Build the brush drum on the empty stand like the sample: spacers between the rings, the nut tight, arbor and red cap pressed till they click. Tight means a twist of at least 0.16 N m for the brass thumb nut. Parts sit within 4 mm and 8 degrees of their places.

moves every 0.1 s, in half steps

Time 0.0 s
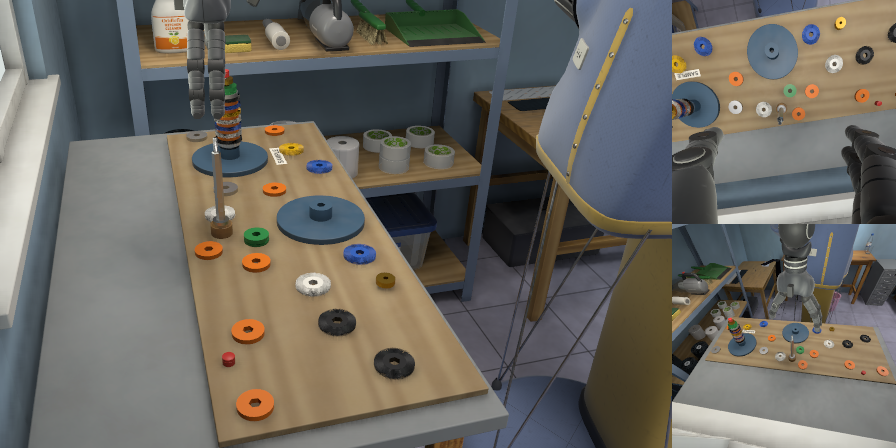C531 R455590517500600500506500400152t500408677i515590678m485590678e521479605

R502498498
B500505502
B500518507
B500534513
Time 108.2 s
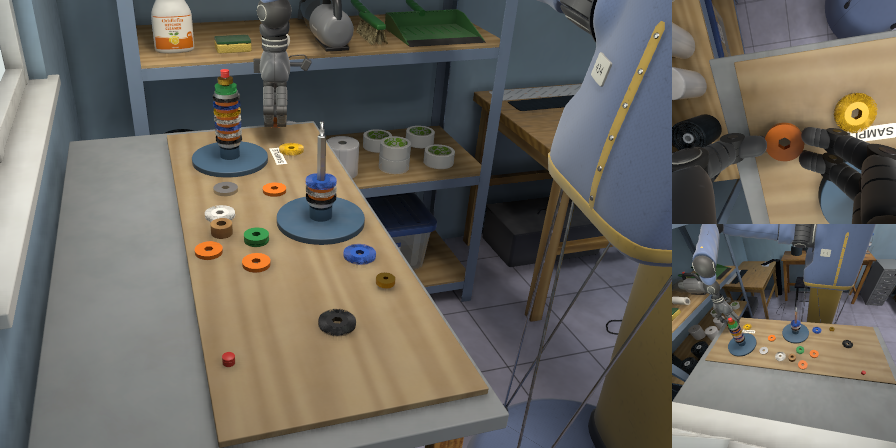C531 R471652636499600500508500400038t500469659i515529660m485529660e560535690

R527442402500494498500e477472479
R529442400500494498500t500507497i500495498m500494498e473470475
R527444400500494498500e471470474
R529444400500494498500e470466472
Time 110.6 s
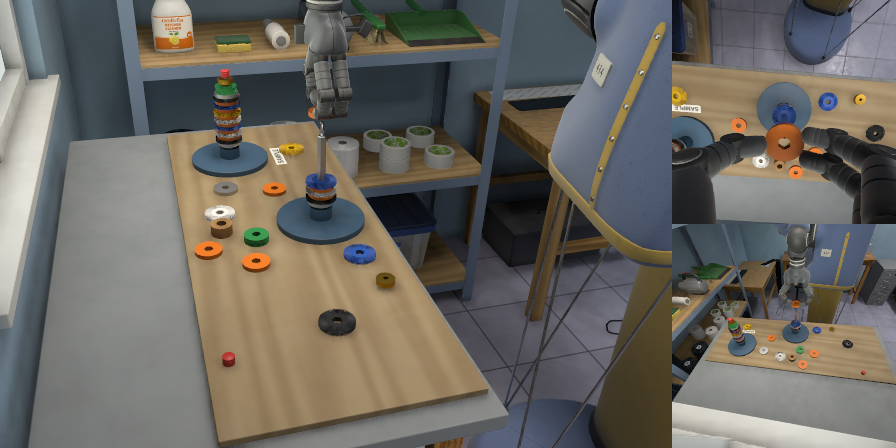C531 R500606532500600500529500404038t500469659i515529660m485529660e530486633

hold
R502514498500498500500
R502532498
R504542498500498500500
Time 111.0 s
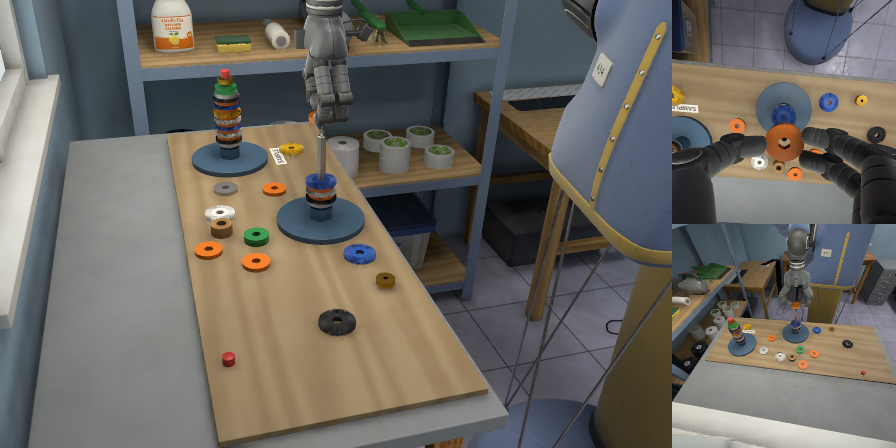C531 R500609532500600500530500405038t500469659i515529660m485529660e529488632

R502540498e484522501
R502532498
R502524498
R504532498
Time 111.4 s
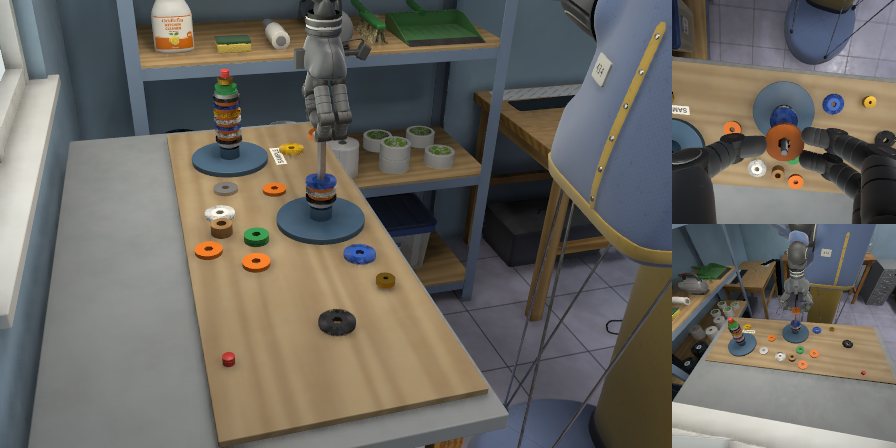C531 R500616532500600500530500405038t500469659i515529660m485529660e526492631

R502546498
R502564498e476538497
R502574498e472544496
R504564498e476542497
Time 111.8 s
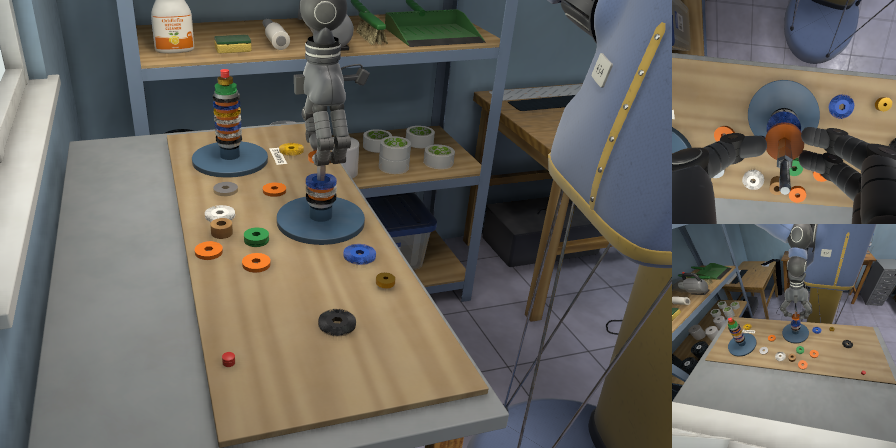C531 R500629532500600500530500405038t500469659i515529660m485529660e521499630

R504546498e482534499
R504524498e490520503
R502508498
hold
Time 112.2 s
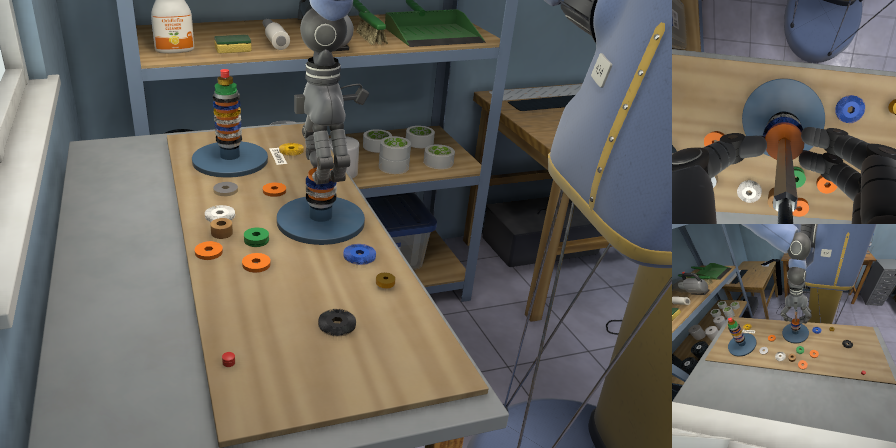C531 R500636532500600500530500405038t500469659i515529660m485529660e518503629

hold
hold
R502496498t500506498i500496499m500495499
Rt500499500i500499500m500499500
R502494498t500498500i500502500m500502500
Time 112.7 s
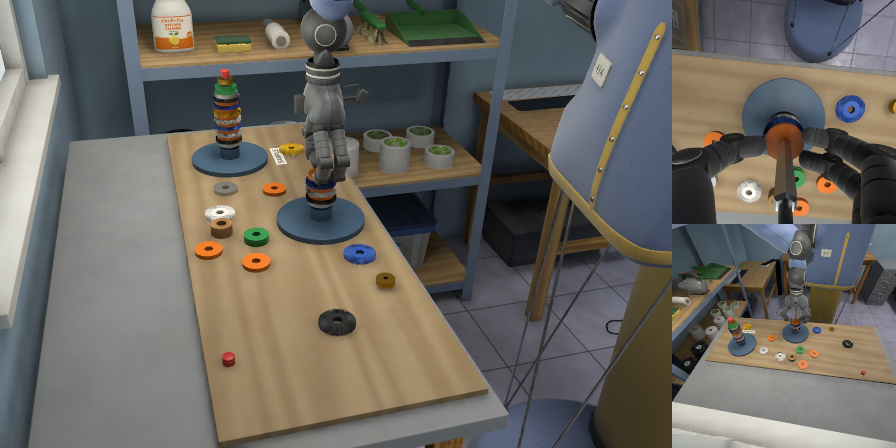C531 R500636532500600500530500405038t500468659i515529660m485529661e518503629

R504490498t500497500i500503500m500503500
R504474498t500495501i500506501m500507501
R502452500t500493507i500511509m500511509
R502420500t500493507e531458514
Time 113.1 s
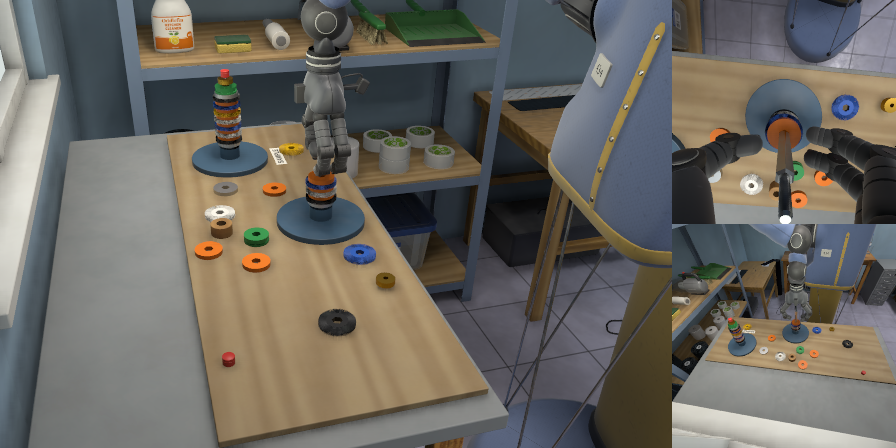C531 R500629532500600500530500405054t500462663i515538666m485538666e520500630

R504398500m500505506e541446514
R504382498i500501501e545440514
R496388498500498500500e543448510
R462422500500486500500e522468499
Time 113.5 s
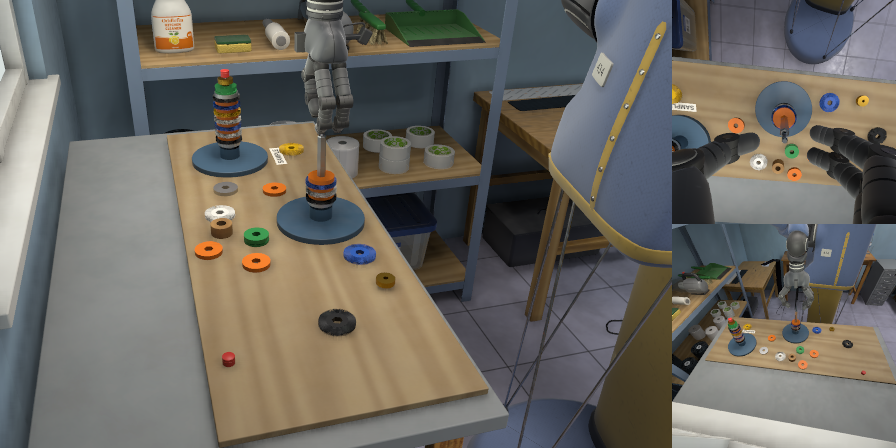C531 R499607532499600499532499405059t500459667i515541669m485541669e529488633

R426466504502474498500e499492486
R404516505502464498500t500499501e477514475
R404550505502460500500e465528474
R414570505500460502500e459538474
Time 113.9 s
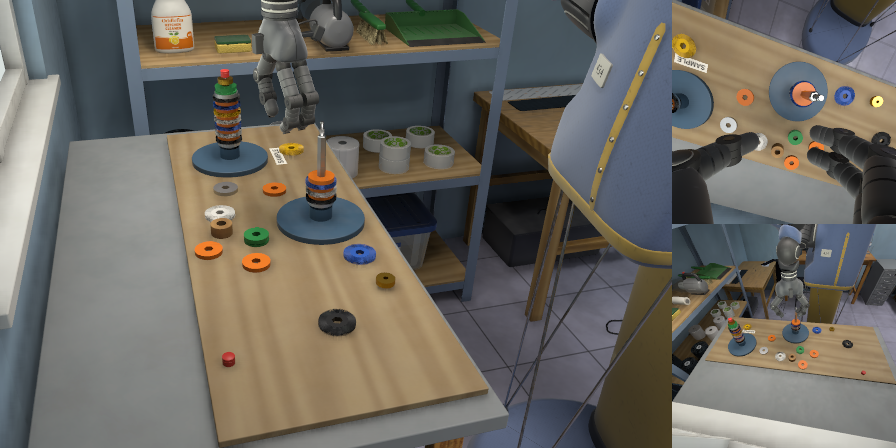C531 R480611533501600500555499416060t500458668i515541669m485541669e526489628

R420580506500462504500e457544474
R426588506500462504500e457550474
R430590506500462504500e455558474
R430594504500462502500e449582485
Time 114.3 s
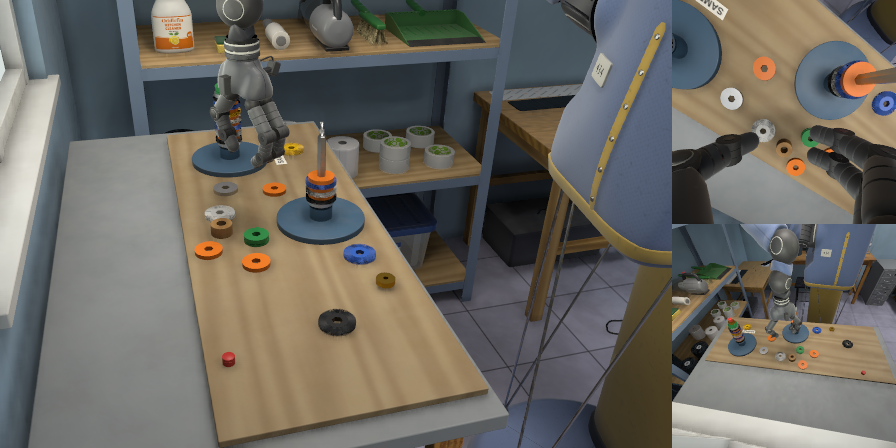C531 R464630534501600500576499435060t500458668i515541669m485541669e517498622

R432592504500464502500e453582487
R438596505500466504500e457580484
R450592503500472504500e462588492
R472578502500484504500e470580500
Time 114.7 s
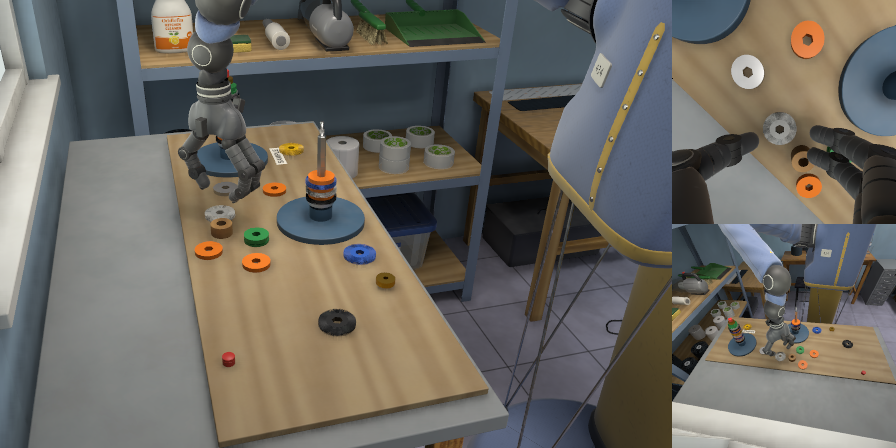C531 R452649535501600500588499453060t500458668i515541669m485541669e508514618

R490560501500494502500
R500532498
R504516498
hold
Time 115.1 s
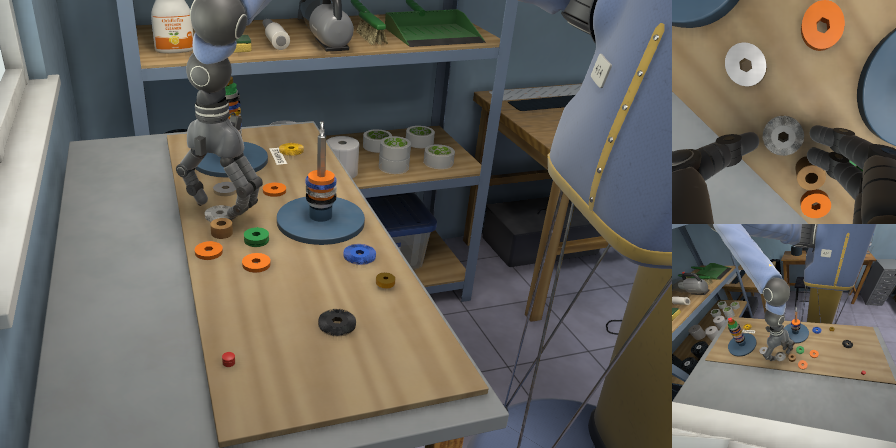C531 R451656535501600500589499454060t500458668i515541669m485541669e506521618

hold
hold
R502512498t500505494i500495492m500495492
R502524500t500505492
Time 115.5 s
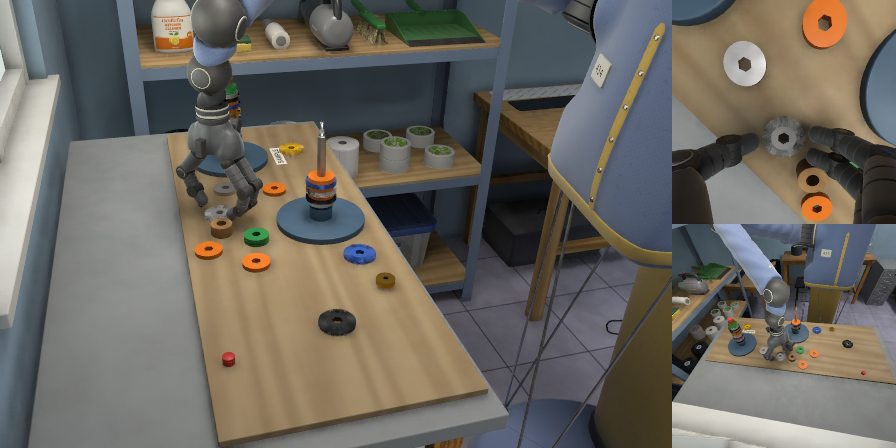C531 R451658535500600500589500454054t500461665i515537665m485537665e506522618

R502524500i500495493m500495492
R502514498i500495497m500496497
R502506498t500501499i500495499m500495499
Rt500502499i500495500m500495500
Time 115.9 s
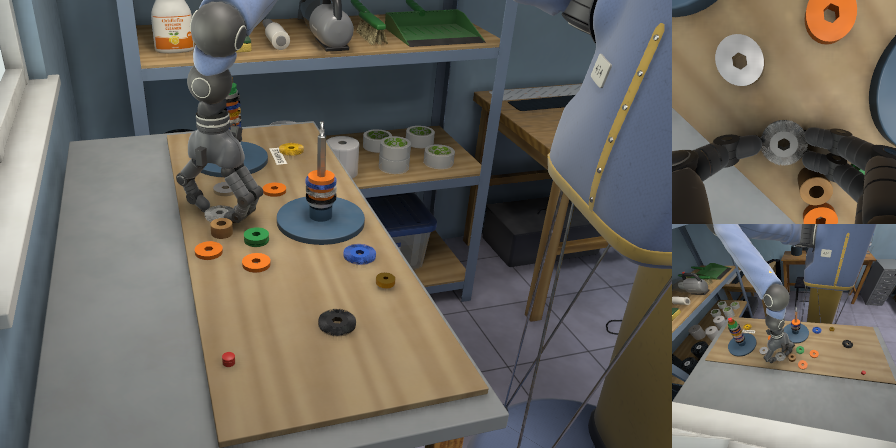C531 R451661535501600500589500454048t500462660i515532660m485533660e505525618

Rt500501504i500499500m500499500
Rt500502504i500499499m500499499
hold
hold
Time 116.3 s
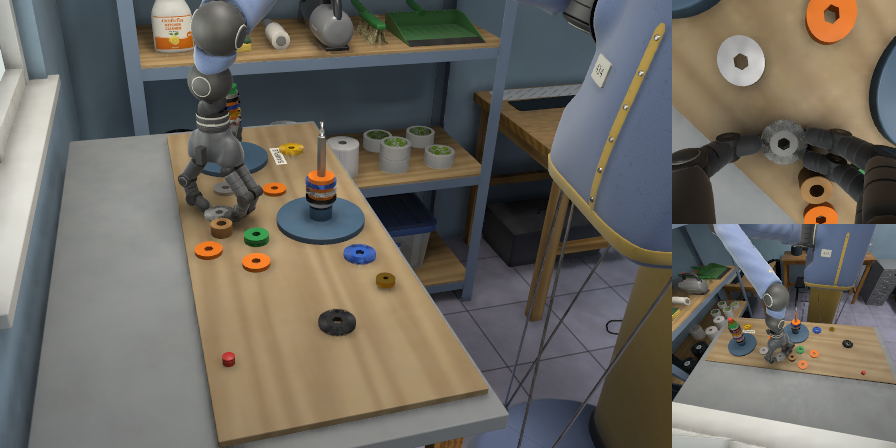C531 R451660536500600500589500454047t500463663i515533660m485533660e505524618

R504492498t500502500i500498499m500498499
R504482498
R506464498t500505497i500495499m500495499
R508442500500506500500e513470509
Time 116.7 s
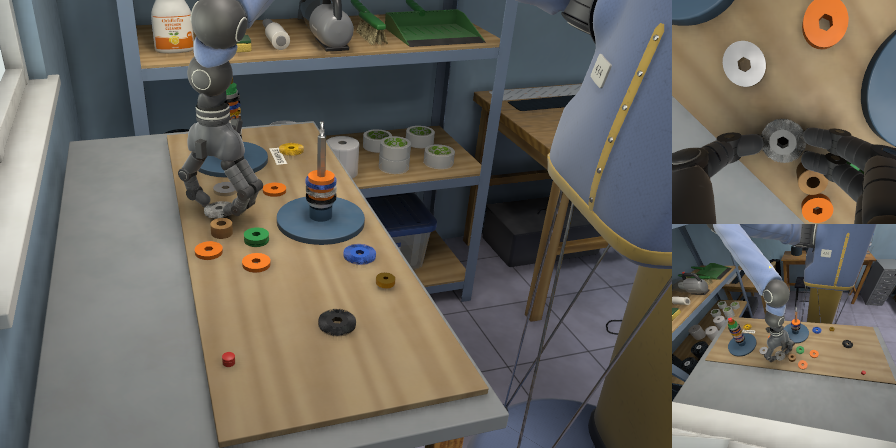C531 R451656536500600500589500454045t500463663i515531660m485532660e506523619

R516414497500516500500t500505497i500495499m500495499e519458515
R522394497500524500500t500506497e525450519
R528386496500528500500t500507496i500495498m500494498e527450519
R530384498500530498500i500494498e529450516
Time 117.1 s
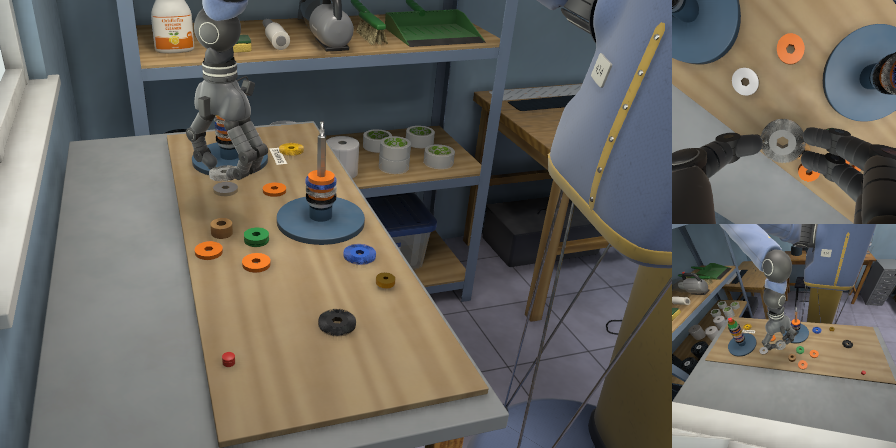C531 R456635535499600499579500439046t500463662i515531660m485531660e511512623

R534384496500530498500e529450516
R540388494500532498500t500509497i500493498m500493498e531452516
R558396493502534498500e537438512
R576410492502536498500e545430510
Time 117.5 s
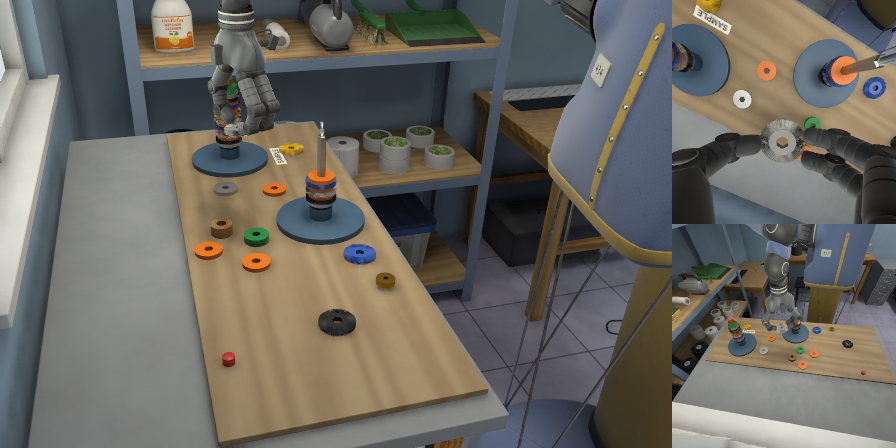C531 R465613535500600499563500422046t500463662i515531660m485531660e518500627

R594428489500538500500t500510496i500492497m500492497e543444518
R606450488500538498500e534472528
R612472490500534498500e526484529
R612488488500530498500e531468516
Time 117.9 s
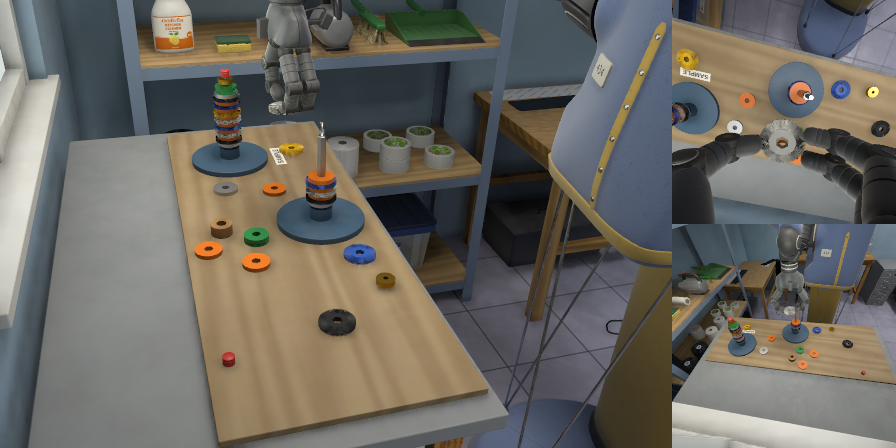C531 R487604533499600499541500409046t500463662i515531660m485531660e527491632

R600500489500524498500e526470507
R580504490500520498500e514488507
R548510493500512496500
R520512497
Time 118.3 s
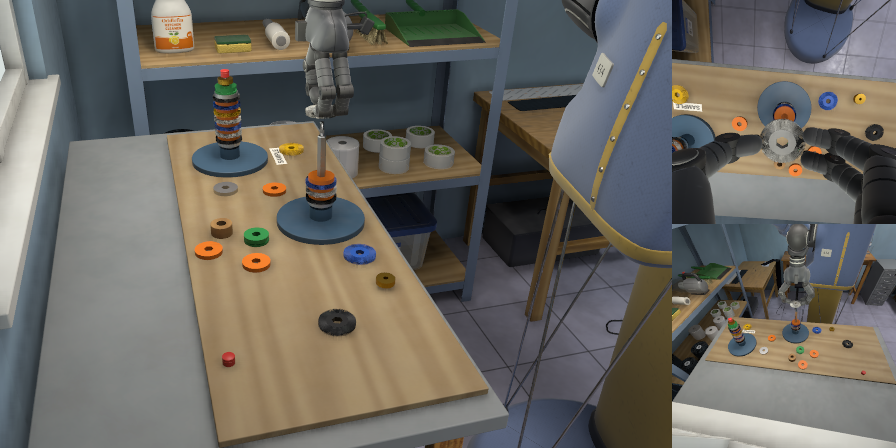C531 R500605532499600500529500404046t500463662i515531660m485531660e530486633

R504510498
hold
hold
hold
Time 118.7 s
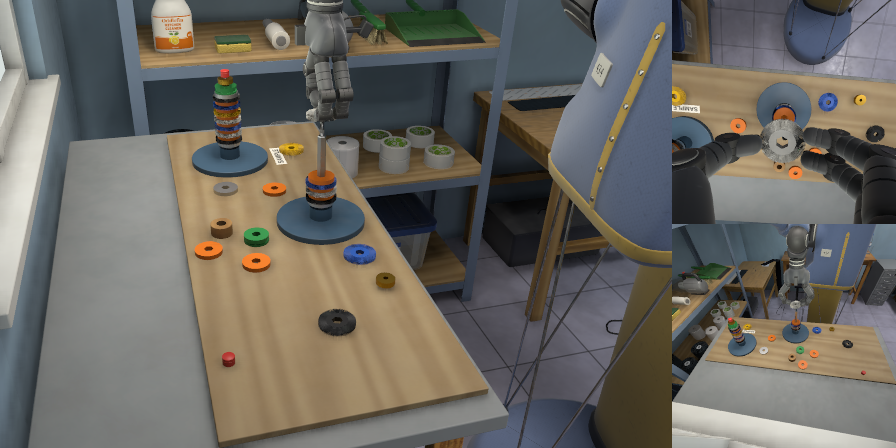C531 R500606532500600500529500404046t500463662i515531660m485531660e530487633

hold
R504512494506500504500
R504526492510502505500
R502538492
